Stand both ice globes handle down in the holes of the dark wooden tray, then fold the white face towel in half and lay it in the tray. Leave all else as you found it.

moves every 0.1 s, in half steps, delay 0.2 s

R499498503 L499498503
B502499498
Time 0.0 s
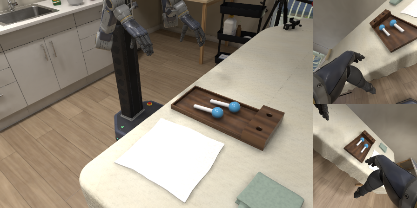C536 R475619522500600500582500443096t515488623i521606624m504606625r487607622l472604602e420627570 L538630563500600500418500557096t515512623i521394624m504394625r487393622l472396602e513624642

B508496491
B516491482
B524486474
B531482466
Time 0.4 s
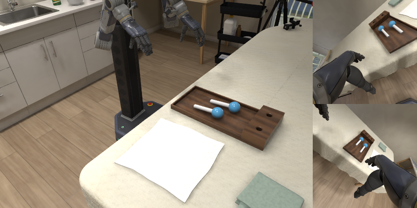C536 R473619520500600500581500441096t515488623i521606624m504606625r487607622l472604602e419627569 L537630560500600500419500559096t515512623i521394624m504394625r487393622l472396602e514624640

B538478458
B543474452
B548471447
B551469443
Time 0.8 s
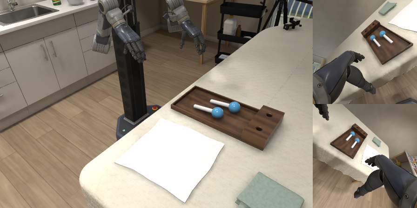C536 R467619502500600500574500433096t515488623i521606624m504606625r487607622l472604602e418627559 L534630535500600500426500568096t515512623i521394624m504394625r487393622l472396602e519624620

B554467439
B556466437
B556465436
B556466437
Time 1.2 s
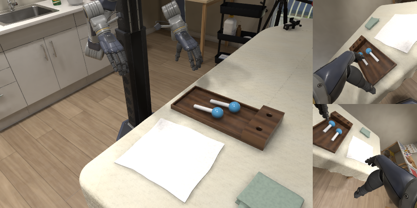C536 R449619474500600500559500419096t515488623i521606624m504606625r487607622l472604602e412627538 L521630492500600500442500581096t515512623i521394624m504394625r487393622l472396602e524624575

B555467439
B552468442
B548470446
B543474451
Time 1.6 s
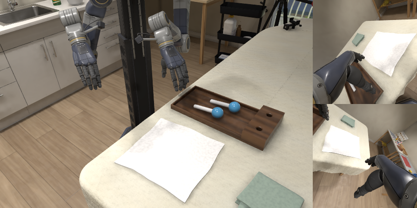C536 R430619454500600500544500410096t515488623i521606624m504606625r487607622l472604602e406627525 L504630459500600500456500590096t515512623i521394624m504394625r487393622l472396602e522624545

B538478457
B532482465
B525486473
B517490481
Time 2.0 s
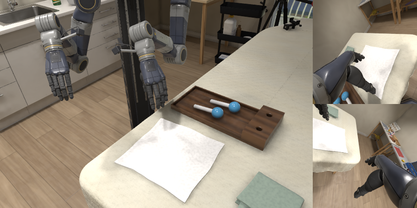C536 R410619440500600500531500405096t515488623i521606624m504606625r487607622l472604602e397627513 L485630434500600500470500595096t515512623i521394624m504394625r487393622l472396602e514624515

B509495489
L502498506
hold
hold
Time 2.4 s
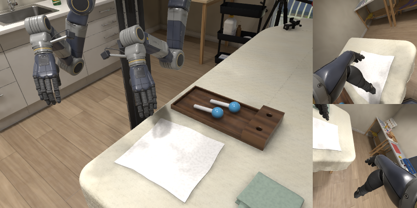C536 R403619435500600500526500403096t515488623i521606624m504606625r487607622l472604602e393627509 L478630426500600500474500597096t515512623i521394624m504394625r487393622l472396602e510624503

hold
hold
hold
hold
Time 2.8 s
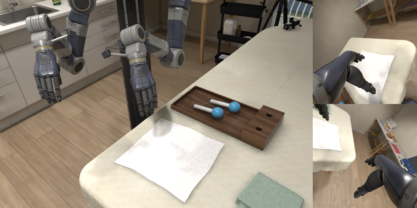C536 R404619436500600500526500403096t515488623i521606624m504606625r487607622l472604602e393627509 L478630427500600500474500597096t515512623i521394624m504394625r487393622l472396602e510624503

hold
hold
hold
hold
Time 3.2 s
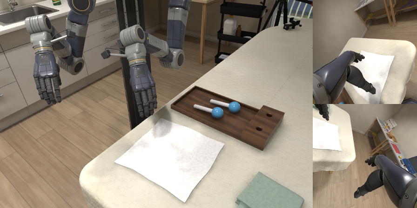C536 R404619436500600500526500403096t515488623i521606624m504606625r487607622l472604602e393627509 L478630427500600500474500597096t515512623i521394624m504394625r487393622l472396602e510624503

L504500499
L510502500502502499500
L517506500504506499500
L523508499506508498500e517500493
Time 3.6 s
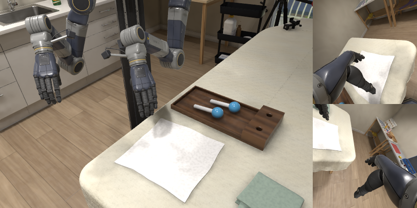C536 R404619436500600500526500403096t515488623i521606624m504606625r487607622l472604602e393627509 L479630427501600501475499597096t515512623i521394624m504394625r487393622l472396602e511624503

L531510496508508497500e524498489
L538512496509510496500e526498489
L544514497511512498500e529500492
L549516498513514498500e533500495
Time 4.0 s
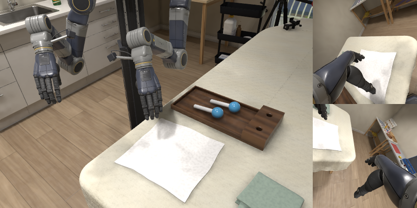C536 R404619436500600500526500403096t515488623i521606624m504606625r487607622l472604602e393627509 L485633426503600507481494598096t515512623i521394624m504394625r487393622l472396602e515624502

L556518500513516498500e537498494
L562520501513516498500e542500498
L565522506514518500500e546500500
L569522508516520501500e548500503
